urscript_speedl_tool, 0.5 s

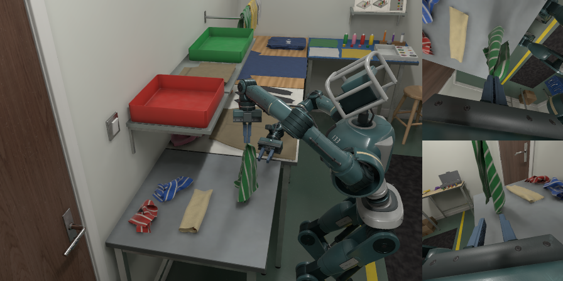R 218 989 1496, -41 22 -88, -91 1 43, 30. L 122 783 1326, -1 94 -34, 100 -1 -6, 2. Base. Camera 1095, -1 51 86, 100 3 0

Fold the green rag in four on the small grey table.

speedl(in_tool([0.009, -0.084, 0.081, -0.25, 0.06, 0.07]), a=5) # right
rq_move(185) # right
speedl(in_tool([0.000, 0.000, 0.000, 0.00, 0.00, 0.00]), a=5) # left
rq_move(248) # left
set_base([0.000, 0.000, 0.000])
